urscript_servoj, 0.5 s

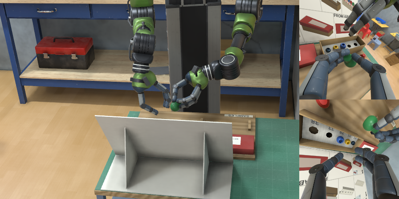R joints -3 2 100 -12 -77 -103, 547 -158 148, 19 46 -87, -44 83 35, 28, tips 0 -23 146, 12 22 147, -12 22 147. L joints -20 -6 82 83 -65 17, 474 -92 128, 60 -66 -44, -65 -73 20, 9, tips 0 14 144, 12 -7 143, -12 -17 147. Torso joints 816. Base. Camera 2076 -109 1074, -86 -5 -50, -2 100 -7
servoj([-0.0482, 0.0327, 1.7419, -0.2088, -1.3391, -1.8047]) # right
rq_move(199) # right
set_thumb([0.000, -0.023, 0.146]) # right
set_index([0.012, 0.022, 0.147]) # right
set_middle([-0.012, 0.022, 0.147]) # right
servoj([-0.3543, -0.0995, 1.4309, 1.4446, -1.1404, 0.2929]) # left
rq_move(238) # left
set_thumb([0.000, 0.014, 0.144]) # left
set_index([0.012, -0.007, 0.143]) # left
set_middle([-0.012, -0.017, 0.147]) # left
set_torso([0.816])
set_base([0.000, 0.000, 0.0000])

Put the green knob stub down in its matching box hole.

servoj([0.1249, -0.0778, 1.8473, 0.1862, -1.1528, -2.1408]) # right
rq_move(200) # right
set_thumb([0.000, -0.022, 0.145]) # right
set_middle([-0.012, 0.022, 0.146]) # right
servoj([-0.2871, -0.0732, 1.2821, 1.8890, -1.2288, 0.2169]) # left
rq_move(255) # left
set_thumb([0.000, 0.005, 0.141]) # left
set_middle([-0.012, -0.002, 0.142]) # left
set_base([0.000, 0.000, -0.0001])
